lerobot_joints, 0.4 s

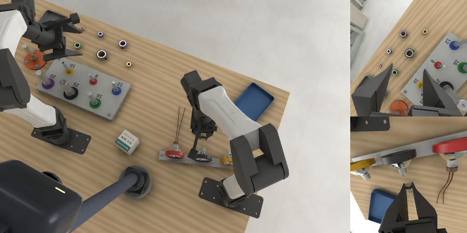R joints 43 -1 123 61 96 32, 205 -157 45, 4 -12 -99, -21 97 -12, 16. L joints -30 -6 119 57 64 84, 355 336 125, 37 -30 -88, -89 -40 -23, 75. Camera -91 -157 975, 34 11 -94, 34 -94 1
{"right_j1.pos": 43.4, "right_j2.pos": -1.0, "right_j3.pos": 123.3, "right_j4.pos": 60.7, "right_j5.pos": 96.3, "right_j6.pos": 31.6, "right_grip.pos": 21, "left_j1.pos": -29.8, "left_j2.pos": -6.5, "left_j3.pos": 118.8, "left_j4.pos": 56.9, "left_j5.pos": 63.7, "left_j6.pos": 83.8, "left_grip.pos": 100}

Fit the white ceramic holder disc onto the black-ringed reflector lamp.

{"right_j1.pos": 43.8, "right_j2.pos": -2.3, "right_j3.pos": 124.3, "right_j4.pos": 62.1, "right_j5.pos": 95.4, "right_j6.pos": 32.2, "right_grip.pos": 8, "left_j1.pos": -29.8, "left_j2.pos": -6.5, "left_j3.pos": 118.8, "left_j4.pos": 56.9, "left_j5.pos": 63.7, "left_j6.pos": 83.8, "left_grip.pos": 100}
